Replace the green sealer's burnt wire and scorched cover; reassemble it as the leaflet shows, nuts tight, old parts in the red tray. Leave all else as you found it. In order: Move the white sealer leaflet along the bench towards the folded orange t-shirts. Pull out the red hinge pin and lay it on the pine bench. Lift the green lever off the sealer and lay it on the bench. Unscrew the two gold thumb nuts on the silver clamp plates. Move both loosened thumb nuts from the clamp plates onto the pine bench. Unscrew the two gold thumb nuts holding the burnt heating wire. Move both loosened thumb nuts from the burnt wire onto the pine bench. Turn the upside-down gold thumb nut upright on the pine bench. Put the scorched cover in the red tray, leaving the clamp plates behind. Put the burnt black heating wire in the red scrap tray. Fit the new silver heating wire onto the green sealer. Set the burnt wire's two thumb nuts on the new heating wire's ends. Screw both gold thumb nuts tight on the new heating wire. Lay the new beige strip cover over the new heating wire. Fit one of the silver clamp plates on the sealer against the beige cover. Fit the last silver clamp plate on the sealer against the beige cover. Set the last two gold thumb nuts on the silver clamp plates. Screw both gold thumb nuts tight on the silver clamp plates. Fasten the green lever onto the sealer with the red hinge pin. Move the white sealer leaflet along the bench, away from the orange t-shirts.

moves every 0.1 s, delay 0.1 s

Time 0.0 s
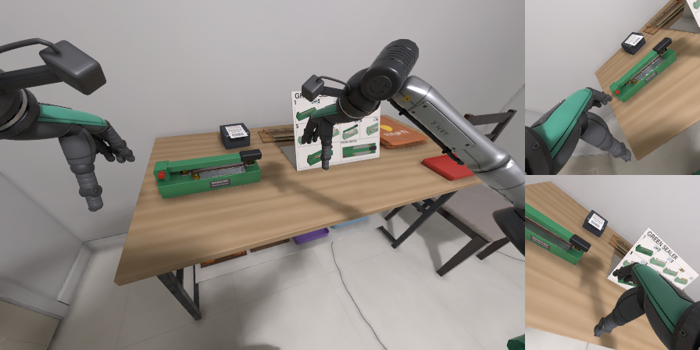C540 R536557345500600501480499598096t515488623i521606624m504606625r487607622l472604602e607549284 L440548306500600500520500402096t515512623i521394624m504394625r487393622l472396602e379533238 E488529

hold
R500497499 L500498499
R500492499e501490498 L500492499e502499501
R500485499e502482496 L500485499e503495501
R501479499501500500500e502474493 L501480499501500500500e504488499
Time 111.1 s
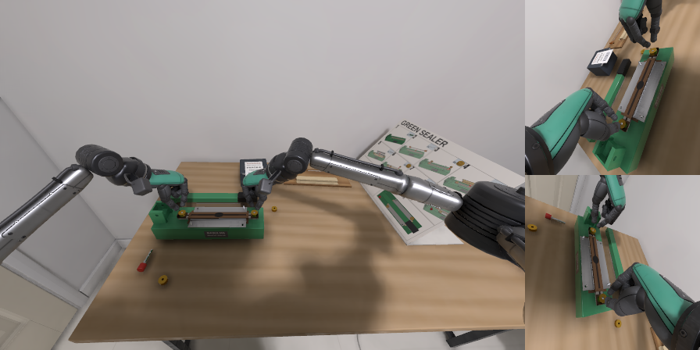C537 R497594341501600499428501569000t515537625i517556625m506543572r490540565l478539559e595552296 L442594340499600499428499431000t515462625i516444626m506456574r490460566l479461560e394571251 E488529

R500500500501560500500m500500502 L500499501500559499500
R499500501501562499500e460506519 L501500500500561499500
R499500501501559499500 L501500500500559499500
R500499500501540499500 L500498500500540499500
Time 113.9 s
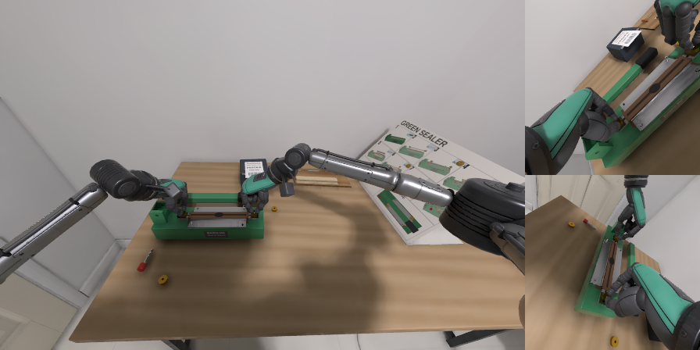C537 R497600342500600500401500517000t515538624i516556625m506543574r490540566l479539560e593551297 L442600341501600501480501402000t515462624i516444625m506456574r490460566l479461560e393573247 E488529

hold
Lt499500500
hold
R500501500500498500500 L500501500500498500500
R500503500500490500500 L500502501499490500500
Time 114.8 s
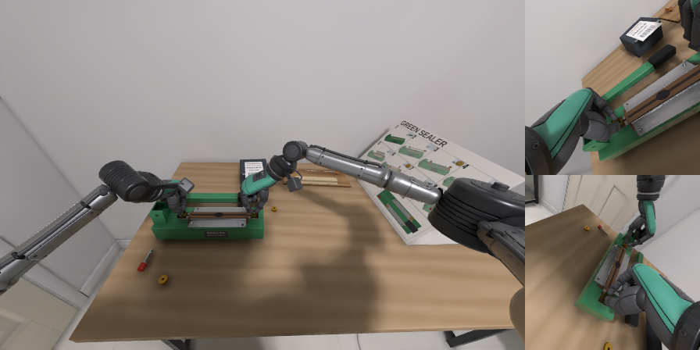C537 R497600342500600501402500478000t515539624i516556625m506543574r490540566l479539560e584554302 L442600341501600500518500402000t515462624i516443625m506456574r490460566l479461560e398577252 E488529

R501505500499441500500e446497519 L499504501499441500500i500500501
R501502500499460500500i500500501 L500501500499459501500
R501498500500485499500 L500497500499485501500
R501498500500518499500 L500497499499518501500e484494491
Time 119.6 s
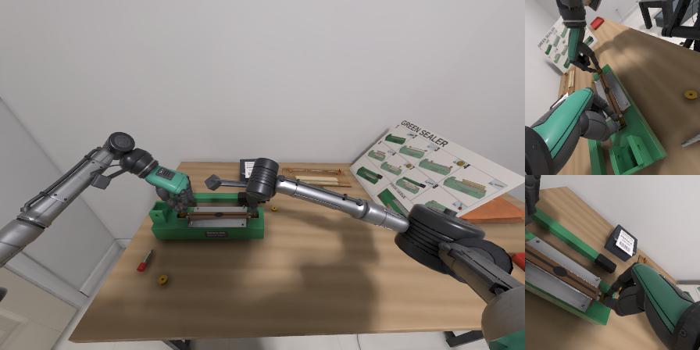C537 R497599342499600500507500600000t515538624i516555625m506543574r490540566l479539560e578568298 L442599340501600500401501510000t515462624i516444626m506456574r490460566l479461560e405565266 E488529

R501506498499478499500 L500505499500478501500
R501506498499452498500i500502501 L499505499499452501500
R501506499499440499500 L499504500499440501500
R501506499499438500500 L499504500500438500500t502500500
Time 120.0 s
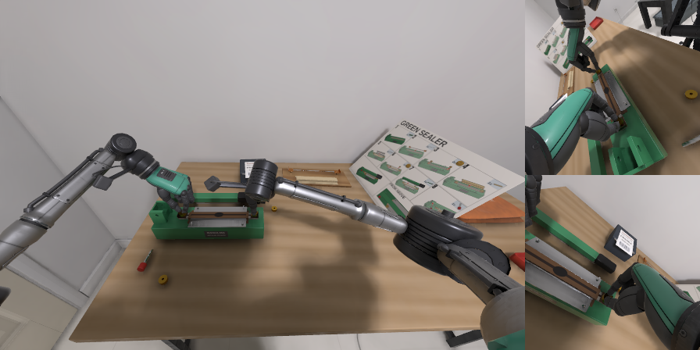C537 R497600342500600501476499597000t516538624i516556625m506543574r490540566l479539560e587566296 L442600341500600500402500480000t514462624i516445625m506456574r490460566l479461560e399570259 E488529

R501506499499440500500 L500504500500440500500
R501506500499443500500i499501500 L500504500500443499500i500499500
R501506500499445500500 L500504500500445499500
R501506501499446501500 L500504500500446500500
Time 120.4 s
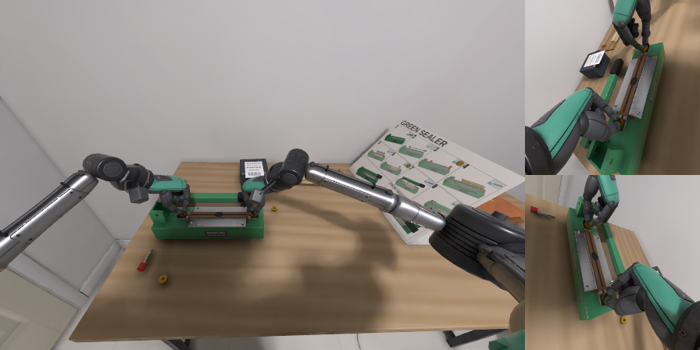C537 R497600342501600501412500548000t515538624i516556625m506543574r490540566l479539560e592562294 L442600341500600500449500414000t515462624i516444625m506456574r490460566l479461560e393573248 E488529

R501506501498444501500 L501504500500444500500i500499501
R501506501499441500500t499499500 L501504500500441500500t500501501
R501506500499438500500i500500501 L500505501500438500500e529511526
R501506500499437500500e448488522 L500505501499437500500e537507533
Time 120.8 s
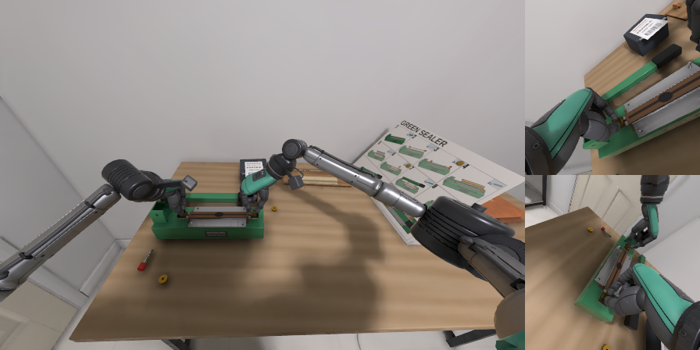C537 R497600342501600501402501480000t516538624i516556625m506543574r490540566l479539560e584562299 L442600341501600500516500401000t516462624i516444626m506456574r490460566l479461560e398577250 E488529

R501506500499448500500t499499500e454485518 L500505501499448501500t499500500
R501506501499471500500 L501504500500471501500i499499500
L501504500500490501500
hold
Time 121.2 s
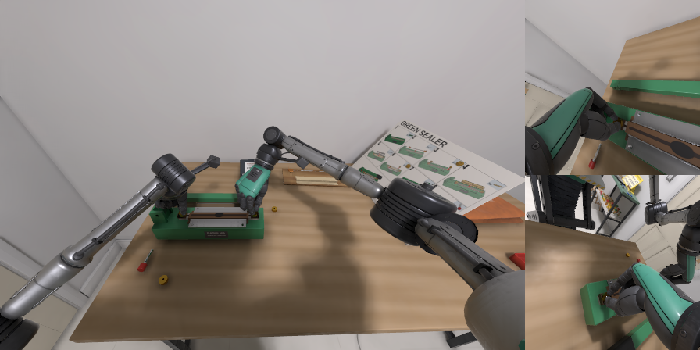C537 R497600342500600500436500423000t515538624i516555626m506543574r490540566l479539560e568558305 L442600341501600500575500434000t515462625i516444626m506456574r490460566l479461560e410579261 E488529

hold
hold
R501502501i500502500 L500501500
R501498501500503499500t500499501 L500498500500504500500
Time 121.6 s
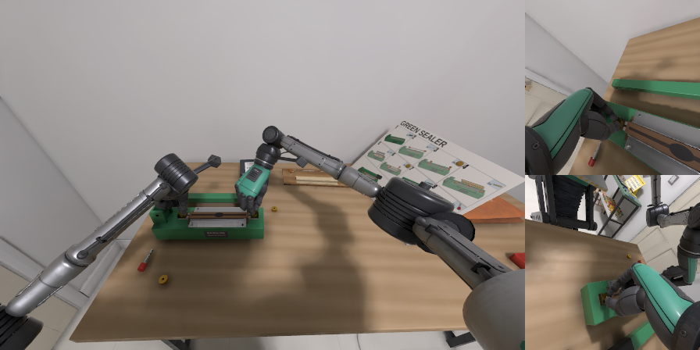C537 R497600342500600500437500422000t514538624i516555626m506543574r490540566l479539560e567558306 L442600341500600500576500435000t515462625i516444626m506456574r490460566l479461560e410579261 E488529

R501498501500524499500i500501499 L500498501500524500500
R500498500500547500500t501500500 L500498500500547499500t500500499
R501499499500559501500e553506480 L500498498500559499500
R500499499501561501500i500498500 L500498498501561499500
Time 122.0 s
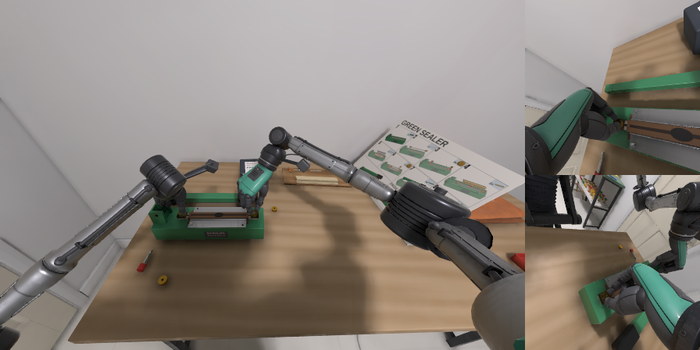C537 R497600342502600500415502447000t514537625i516558626m506543574r490540566l479539560e576560302 L442599340500600499551499414000t515463625i516444626m506456574r490460566l479461560e404578255 E488529

R500499499500559501500 L500499500501559499500t500500501i500501500
R499500499500556501500i500498500e526503484 L499499501501556499500t500500501
R499501499500555501500i500499500e510521485 L499499501501556498500
R499500499501557500500e495531489 L499499501500557498500
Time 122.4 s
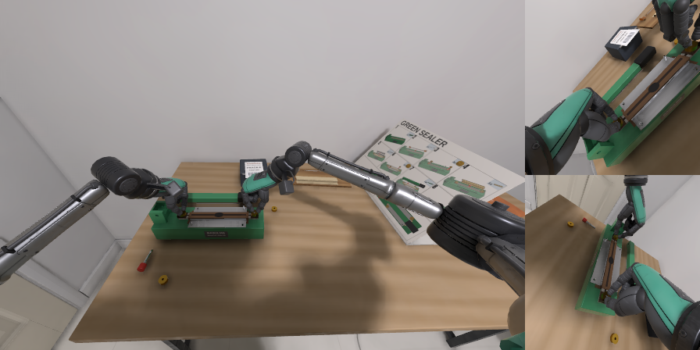C537 R497599342501600500404501528000t515537624i516556626m506543574r490540566l479539560e592560295 L442599340499600499469498405000t515462625i516444626m506456574r490460566l479461560e393573248 E488529

R499500500501559500500 L499499501500559498500
R499500501501561500500i500501500 L500499501500561499500
R499500501500562499500e462512513 L500500501500561499500
R499500500500563499500 L500500500500562499500
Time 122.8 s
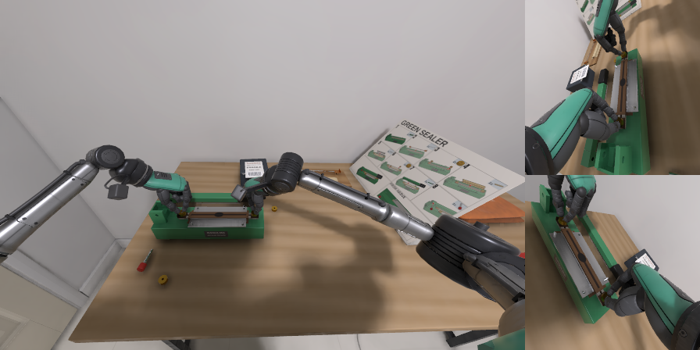C537 R497599342500600500457500590000t515537624i516555625m506543574r490540566l479539560e588570293 L442599340499600499408499460000t515462625i516444626m506456574r490460566l479461560e397569256 E488529

R500502500501547498500e459507512 L500502500500547499500
R500506499500523498500 L501505500500523500500
R500506499500491499500 L500506499500490501500
R500506499499461499500t500501500 L500506499500461501500
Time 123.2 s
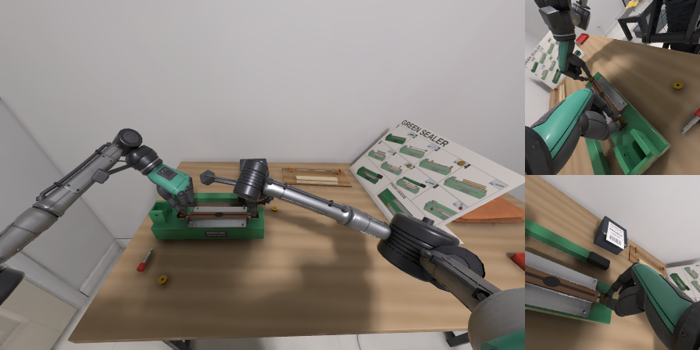C537 R497599342499600501520500598000t515537624i516555625m506543574r490540566l479539560e573573297 L442599340501600500403501523000t515462625i516444626m506456574r490460566l479461560e407563269 E488529

R500506499499443499500 L499506500500443501500i500499500
R500506499499438499500 L499505500499438500500i500498500
R501506499499438500500 L499505500500438499500
R501506499498440500500 L500505499500441500500t502500499e485511469
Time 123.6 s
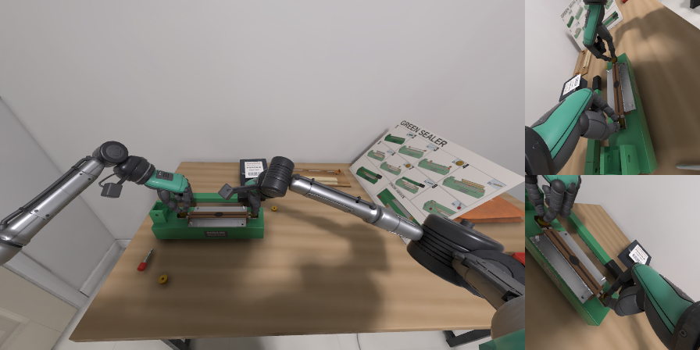C537 R497600342501600501454500589000t515538624i516556625m506543574r490540566l479539560e587569294 L442599341500600500410500457000t514462625i516445625m506456574r490460566l479461560e396570256 E488529

R501506500498443501500 L500505499500443500500e497515480
R501506500499443501500 L501505500500443500500t502501500
R501506500499442501500t499499500 L500505500500442500500t500501500
R501506501499440500500 L500505500500440500500
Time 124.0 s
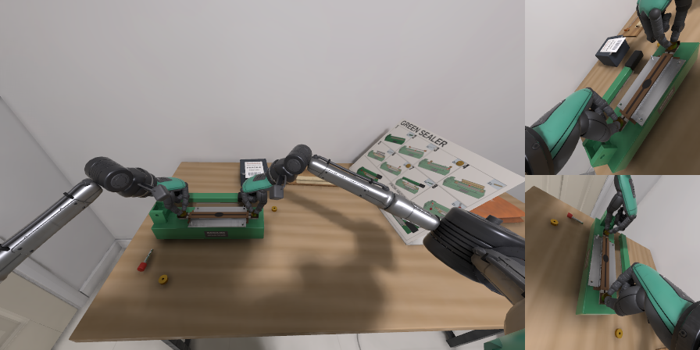C537 R497600342501600501404500526000t515538624i516557625m506543574r490540566l479539560e590565294 L442600341500600500471500404000t516462624i516444625m506456574r490460566l479461560e394575248 E488529

R501506501499438500500i500498500 L500505501500438500500e527511523
R501506500499437500500 L500505501500437500500e535508531
R501504500499444500500 L501504501500444501500i499499500e537506530
R501501501499466500500 L501500500500466501500t499500501
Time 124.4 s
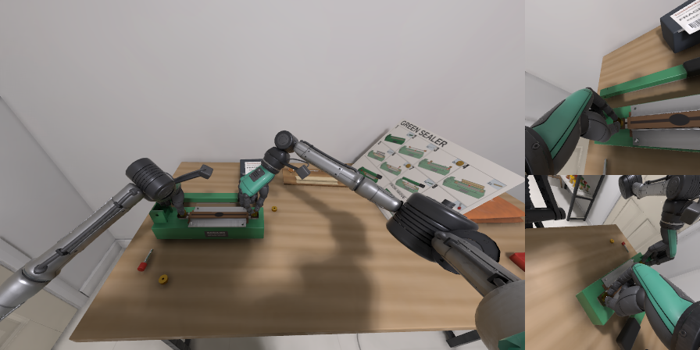C537 R497600342500600501417501444000t515538624i516556626m506543574r490540566l479539560e574563302 L442600341501600500554500416000t516463624i516445625m506456574r490460566l479461560e404579256 E488529

R501498501499494499500t500499501 L501497500499495501500i499498501
R501498500500527499500t500500501e526503493 L500497500500527500500
R500498499500550500500 L501498500500550500500
R501499499500560500500t500501500 L501498498500560500500i500501500e465494468
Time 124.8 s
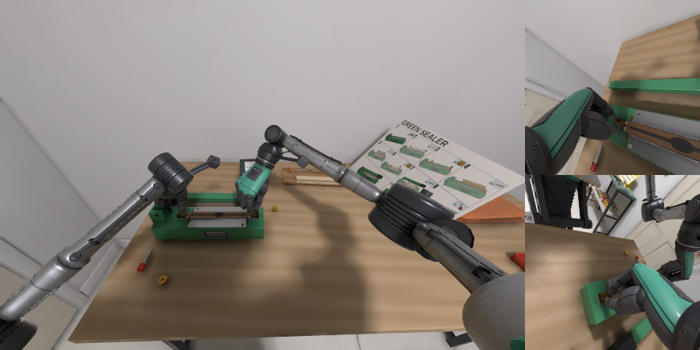C537 R497599342501600500425501434000t514537625i516557626m506543574r490540566l479539560e571561303 L442599340500600499564499423000t515463625i516443626m506456574r490460566l479461560e407579258 E488529

R501499500500561501500 L501498499501561499500
R500500500500558501500 L500499500501558498500
R499500500500555501500 L499499501501555498500
R499500499501554500500t501500499 L499498501501554498500
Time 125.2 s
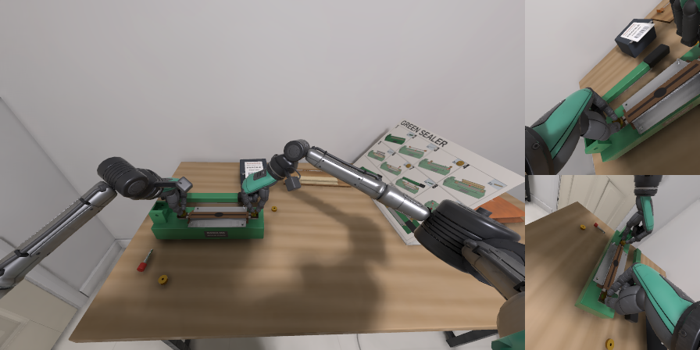C537 R497599342501600499402501522000t514538625i516555626m506543574r490540566l479539560e591563294 L442599340499600498475498403000t515463625i516443626m506456574r490460566l479461560e394574248 E488529

R499500499501554500500i500501500 L499498501501554498500
R499500500501556500500 L499499501501556499500
R499500500500559500500 L500500501500559499500
R499500500500562500500e463512514 L500500501500561499500
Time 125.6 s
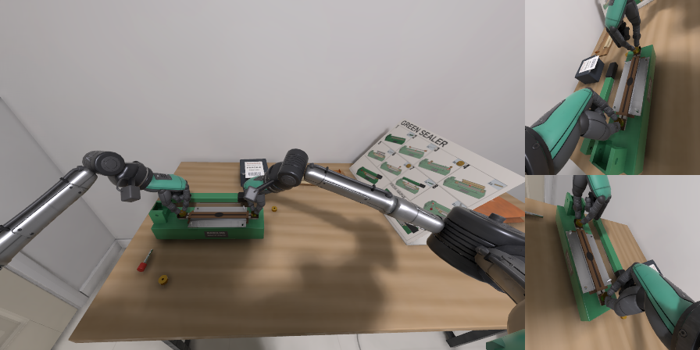C537 R497599342500600500438501579000t515538624i516555625m506543574r490540566l479539560e591565293 L442599340499600499419499442000t515463625i516443626m506456574r490460566l479461560e395572252 E488529

R499500500501562499500 L500500500500561499500
R500502500501547498500 L500501500500546499500
R500506499500523498500 L500504500500523500500
R500507499499491499500 L500506499500491501500e493503493
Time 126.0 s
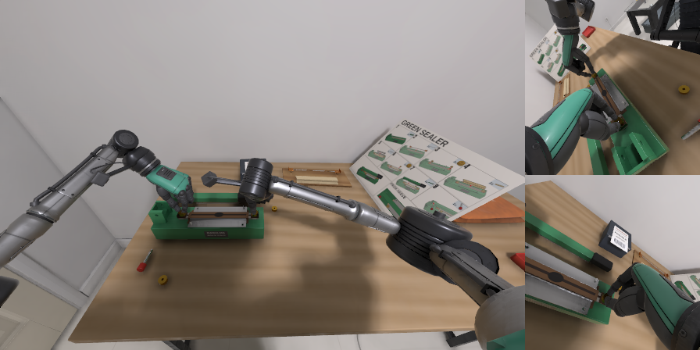C537 R497599342499600500515500599000t515538624i516556625m506543574r490540566l479539560e576570298 L442599340501600500402501518000t515463625i516443626m506456574r490460566l479461560e407565268 E488529

R500506499499461499500 L500506499500461501500t500500499i500501499e477518470
R500506499499443499500 L500506500499443501500
R500506499499438499500 L499505500499438500500t502499499i500499500
R501506499499439500500 L499505500500439500500
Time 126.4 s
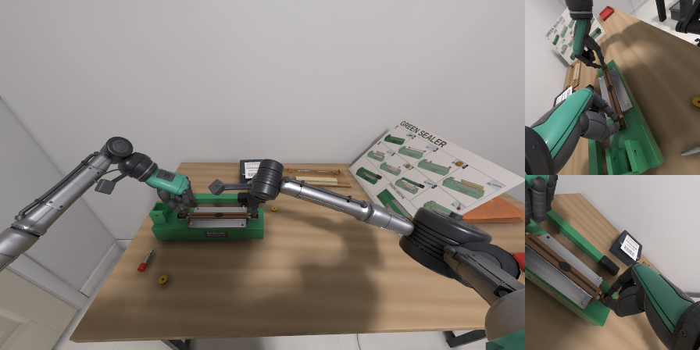C536 R497600343500600501464500593000t516538624i516556625m506543574r490540566l479539560e588566295 L442600341500600500406500467000t514463624i516445625m506456574r490460566l479461560e397571256 E488529

R501506499499442500500t499500501e522478497 L499505500500442500500
R501506499499445501500e511472505 L500505500500445500500
R502506500498447501500e498483509 L500505500500447500500
R502506501498447500500e484498511 L500505499500447500500t500500501
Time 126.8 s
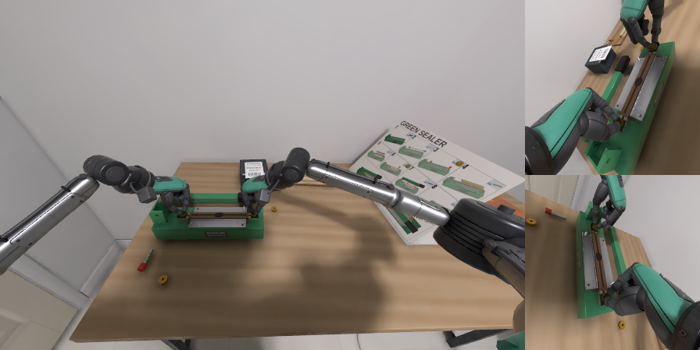C537 R497600342501600501411500546000t515538625i516556625m506543574r490540566l479539560e594559295 L442600341500600500450500413000t515462624i516445625m506456574r490460566l479461560e393573248 E488529

R502506501499444500500t499499500e471504515 L500505500500443500500i500499501
R501506501499440500500 L500505500500439500500
R501506501499437500500i500499500 L500505501500438500500e534511529
R501506501499439500500 L500505501500440500500i499499500e538507532
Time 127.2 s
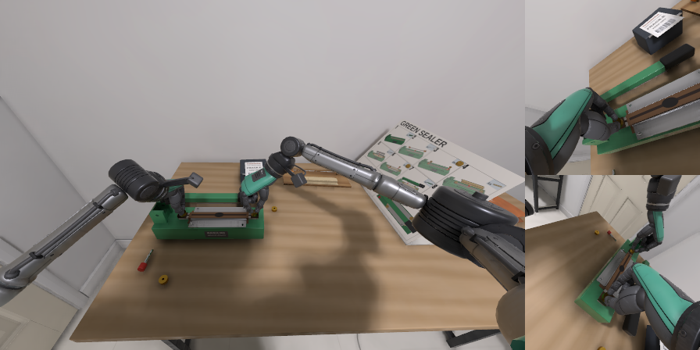C537 R497600342501600501405501470000t515539625i516557626m506543574r490540566l479539560e583558301 L442600341501600500528500404000t515462625i516444626m506456574r490460566l479461560e399578252 E488529

R501502501499459500500t499498500 L500502501499459501500t500501500
R501498501499485500500 L501498500499485501500
R501495501499518499500t499498500 L501494500500518501500
R500492500500545499500t500499500i500498500 L501491500501545500500
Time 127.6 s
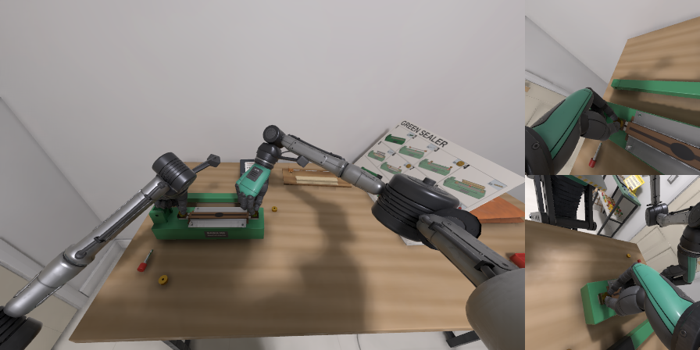C537 R497600342500600500436500423000t515537624i516557626m506543574r490540566l479539560e569556305 L442599340501600499575499434000t515462625i516444626m506456574r490460566l479461560e410579260 E488529

R500490499501559500500t500501500i500499500e553500482 L500490498500558500500
R500490498501561501500e551495480 L500490498500561499500i500501500e469490473
R500491499500558501500t501501500e540492482 L500491499501558499500
R499493499500554501500 L499493501501555498500
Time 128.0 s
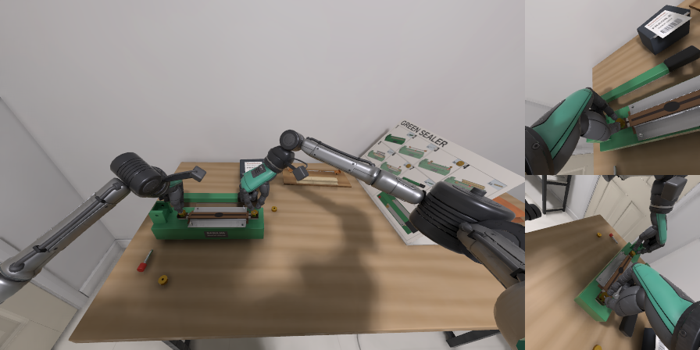C537 R497596342502600500401502486000t514537625i516555626m506543574r490540566l479539560e587556300 L442596340499600498511498401000t515463625i516443626m506456574r490460566l479461560e397576251 E488529

R499495499500552501500 L499494501501552498500
R499497499500551501500 L499496501501551498500
R499498500500552500500 L500497501501552499500
R499499500501556499500 L500498501500556499500
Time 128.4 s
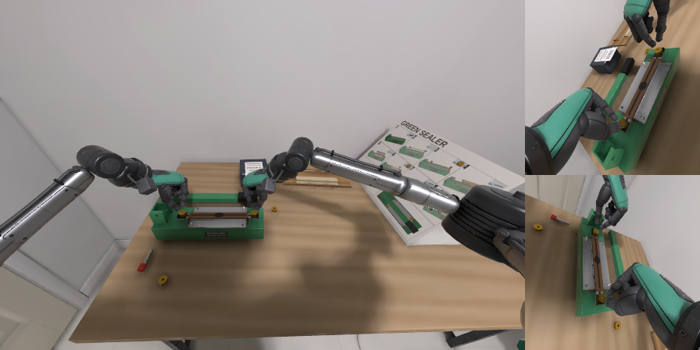C537 R497594342500600499424501565000t515538624i516556626m506543574r490540566l479539560e594554296 L442594340499600499432499427000t515463625i516444626m506456574r490460566l479461560e394571252 E488529

R499500501501561499500 L500500500500560499500
R499500501501563499500e458508519 L500500501500562499500
R500500500501557499500 L500500501500557499500
R500499500501535499500 L500498500500535499500
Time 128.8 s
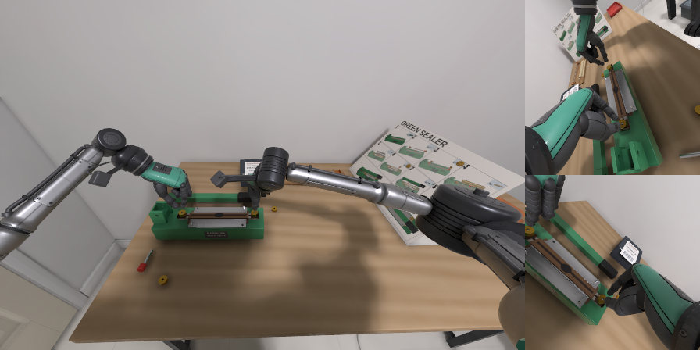C537 R497594342499600499489500599000t515538624i516556626m506543574r490540566l479539560e584557300 L442594340500600500400500492000t515463625i516444626m506456574r490460566l479461560e402566264 E488529

R500500499 L500499499500513500500
R500500499499503499500
hold
R500500499
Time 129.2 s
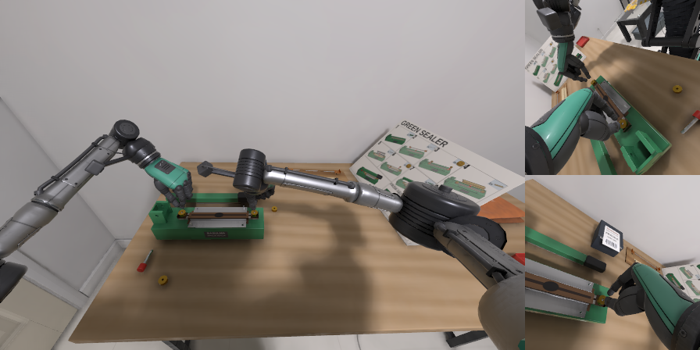C537 R497594342499600500521500598000t515538624i516556626m506543574r490540566l479539560e576558303 L442594340501600500403501524000t515463625i516444626m506456574r490460566l479461560e407562270 E488529

R500502500 L500502500
R500510500 L500511500
R501518500 L500518500
R501518499 L500517500
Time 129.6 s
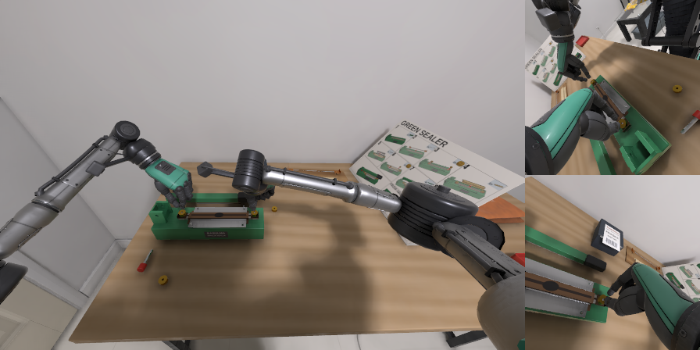C537 R497597342500600500520500598000t515538624i516556626m506543574r490540566l479539560e576560302 L442597340501600500403501523000t515463625i516444626m506456574r490460566l479461560e408564270 E488529

R500512500500494500500 L500512500500494500500
R500506500500473500500e524493494 L500506500500473501500e480511479
R500506499499451500500i500501500e541488487 L499506500500451501500t500499500i500499500
R500506499499439500500e544488483 L499506500500440500500
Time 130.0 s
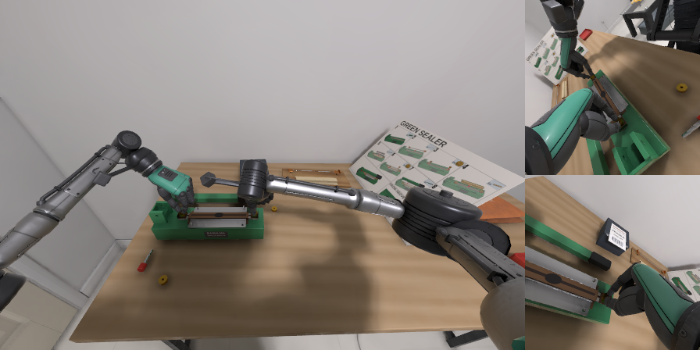C537 R497600342500600500505500600000t515537625i516555626m506543574r490540566l479539560e580559302 L442600341500600500400500508000t514463625i516445625m506456574r490460566l479461560e405566267 E488529

R500506499499438500500t499500500i500501500e536489484 L499505500500439499500i500498500
R500506499499444501500i500501500e524488490 L499505499500444499500
R501506500499449501500e512490495 L500505499500449499500t502499499
R501506500499452501500 L500505500499451499500
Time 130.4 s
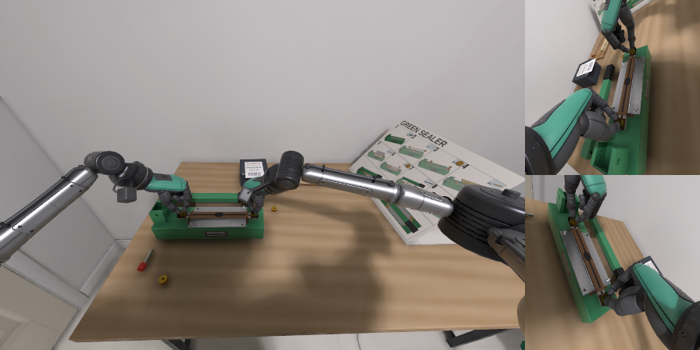C537 R497599342501600500429500571000t515538624i516556625m506543574r490540566l479539560e594553296 L442599341500600500427500432000t514462625i516444625m506456574r490460566l479461560e393571251 E488529

R501506500499452500500 L501505500499452500500
R501506500499451500500 L501505500499452500500i499499501
R501506500499448500500t499499500 L500505500499448500500
R501506500499444500500 L500505500499443500500t500500501
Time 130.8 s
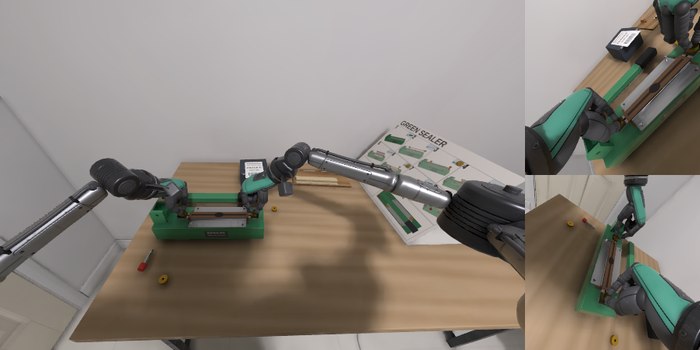C537 R497600342501600501400501510000t516538624i516556625m506543574r490540566l479539560e592553298 L442600341501600500487500401000t516462624i516444625m506456574r490460566l479461560e393573248 E488529

R501506500499440500500t498499500 L500506500499440501500
R501505500499439500500e445496520 L500505501499440501500
R501502500499457500500 L500502500499457501500t499501500i499498500
R501498501 L500498500499482501500
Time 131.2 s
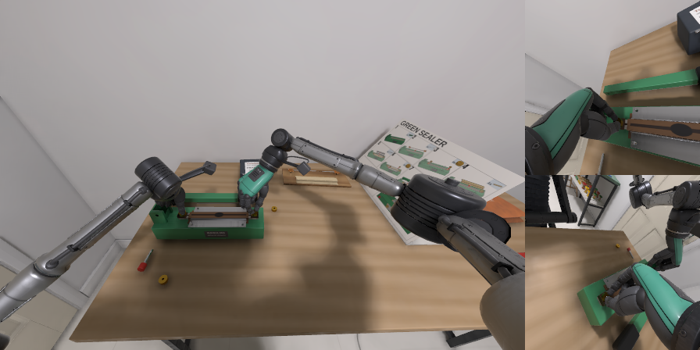C537 R497600342499600500425500434000t515538624i516556625m506543574r490540566l479539560e574554305 L442600341501600501564500423000t515462625i516445626m506456574r490460566l479461560e406579258 E488529

R501497501500515499500 L500497500499515501500
R501498500500543498500t500499500 L501498500500543500500
R501499499500558499500t501500500e553501481 L501499498500558500500i500501500
R500499499501562500500i500498500 L500499498500562500500
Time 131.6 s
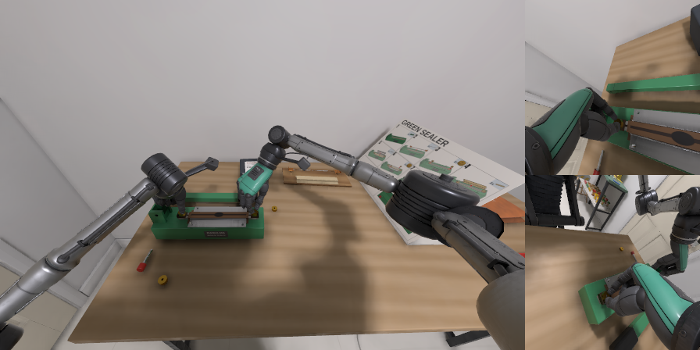C537 R497599342501600500412501452000t514537624i516558626m506543574r490540566l479539560e582554302 L442599341500600499545499411000t515463624i516443626m506456574r490460566l479461560e400577253 E488529

R500499499501558501500i500498500 L500498499501558499500
R500499499500552501500 L499499500501552498500
R500499499500549501500i500498499 L499500500500549498500
R499500499501549500500i500498499e507512492 L499499500500549499500
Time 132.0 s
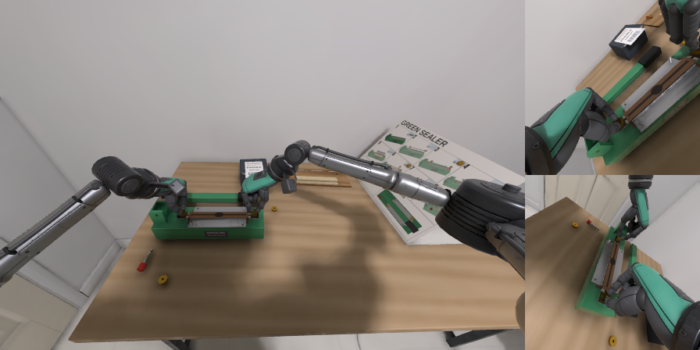C537 R497599342501600500402501521000t515538624i516557626m506543574r490540566l479539560e593552297 L442599340499600499476499403000t515463624i516444626m506456574r490460566l479461560e393573248 E488529

R499500499501551500500e495528495 L500499500500551499500
R499500500500555500500 L500499500500555499500
R500500501501559500500i500499500 L500500501500559499500
R500500501501562499500 L500500501500562499500
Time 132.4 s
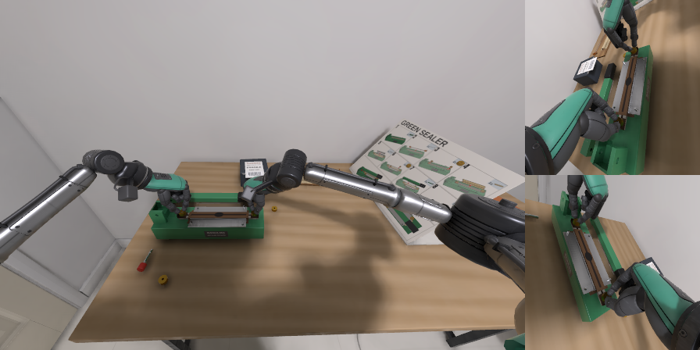C537 R497599341500600499442501581000t515538624i516555625m506543574r490540566l479539560e592559295 L442599340499600499417499445000t515463624i516444626m506456574r490460566l479461560e395570253 E488529

R500500500501561499500 L500500501500561499500
R499502499500542498500i500501500 L500502500500542499500
R499506499500517498500 L501505499
R500506499500485499500 L500506499499484501500
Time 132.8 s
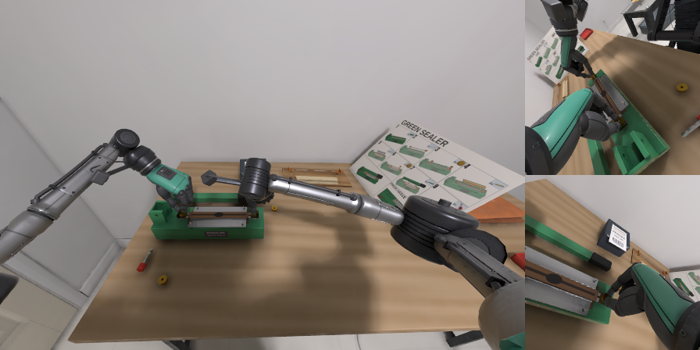C537 R497599342499600500516500599000t515538624i516555625m506543574r490540566l479539560e577564300 L442599340501600500402501520000t515463624i516444626m506456574r490460566l479461560e406564268 E488529

R500506498499457499500 L500506499499457501500t500499500
R501506499499441499500 L499505499499441501500t501499500
R501506499499437500500 L499505499499437500500t502499500
R501506499499440500500 L499505500500440499500
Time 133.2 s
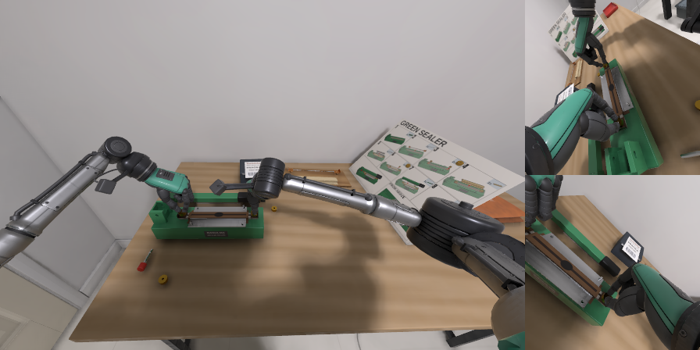C537 R497599342500600500470500595000t515538624i516556625m506543574r490540566l479539560e587562298 L442599341500600500404500473000t514462624i516445625m506456574r490460566l479461560e399569259 E488529

R501506499499445500500 L500505500500445500500t502500500i500499500
R501506500499447500500 L500505499500447500500
R501506500499448501500 L500505499500448500500e498505492
R502506500499447501500i500500501 L500505500500447500500i500499500e507508502
